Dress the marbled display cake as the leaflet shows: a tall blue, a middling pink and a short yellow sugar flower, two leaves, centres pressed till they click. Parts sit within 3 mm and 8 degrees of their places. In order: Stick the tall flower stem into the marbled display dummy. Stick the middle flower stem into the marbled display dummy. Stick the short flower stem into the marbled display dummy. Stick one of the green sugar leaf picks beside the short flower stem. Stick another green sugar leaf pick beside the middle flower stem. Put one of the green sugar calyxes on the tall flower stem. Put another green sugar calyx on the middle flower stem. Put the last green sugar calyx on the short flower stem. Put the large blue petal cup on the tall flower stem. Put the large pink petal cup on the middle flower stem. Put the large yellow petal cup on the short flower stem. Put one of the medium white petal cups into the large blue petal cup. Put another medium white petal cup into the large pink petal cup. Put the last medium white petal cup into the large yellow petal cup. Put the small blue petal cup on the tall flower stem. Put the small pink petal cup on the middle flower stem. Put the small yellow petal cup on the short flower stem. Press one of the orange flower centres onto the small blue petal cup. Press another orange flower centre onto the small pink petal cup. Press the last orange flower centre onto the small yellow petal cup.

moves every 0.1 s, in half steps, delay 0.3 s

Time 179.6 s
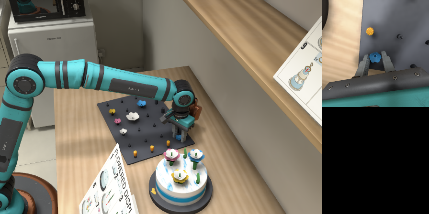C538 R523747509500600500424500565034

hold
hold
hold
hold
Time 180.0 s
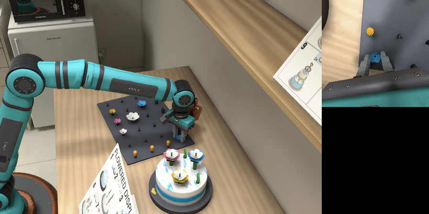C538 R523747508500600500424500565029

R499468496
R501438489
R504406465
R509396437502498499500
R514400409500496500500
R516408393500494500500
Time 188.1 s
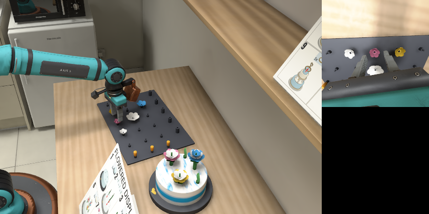C538 R456738532500600500441500581045

R499526494500502500497
R500526497
R498520499
R498514499
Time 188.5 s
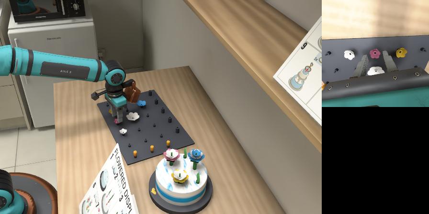C538 R456740531500600500442500581039

R498508499
hold
R498500499500500500497
R498498499500500500496
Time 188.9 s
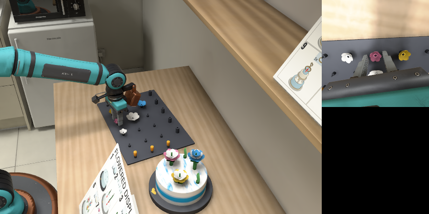C538 R456744531500600500442500581039

hold
R498496499500500500497
hold
R498498499500500500497
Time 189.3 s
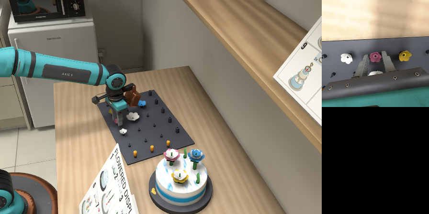C538 R456745531500600500442500581035

R498498499
R498498499500500500497
hold
hold
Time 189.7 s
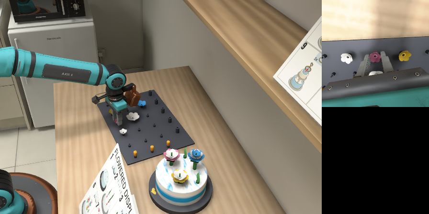C538 R456744531500600500442500581030

hold
R500470497
R503442492
R516414474500498500500
R531404453500496500500
R549410432500492500500
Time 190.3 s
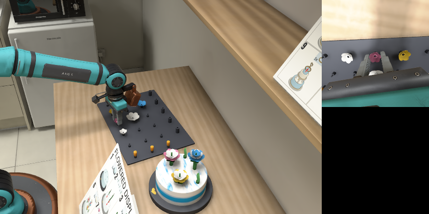C538 R456743531500600500442500581029

R559420415500490500500
R566430404500488500500
R568436401500488500500
R568438401498486499500
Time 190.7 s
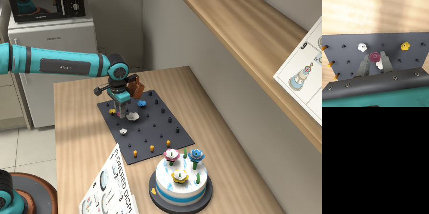C538 R462728523500600500440500580029

R571438401498486499500
R572440401498486499500
R572442398499486499500
R572448397499486499500
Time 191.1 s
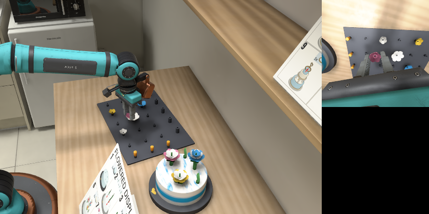C538 R474717507500600501434499575029

R574456396500486500500
R576464395500488500500
R577474392500488500500
R579482390497488500500
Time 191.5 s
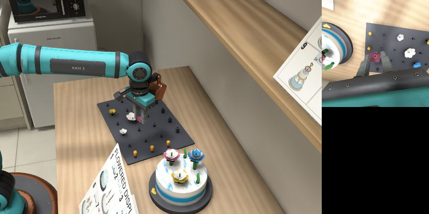C538 R486708490500600501428500569029

R576490390497486500500
R577500393497486500500
R573510397499488498500
R557520417
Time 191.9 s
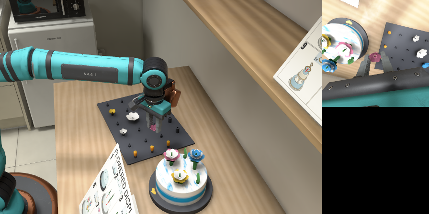C538 R499704472500600501423499564029

R540526443
R519520471
hold
hold
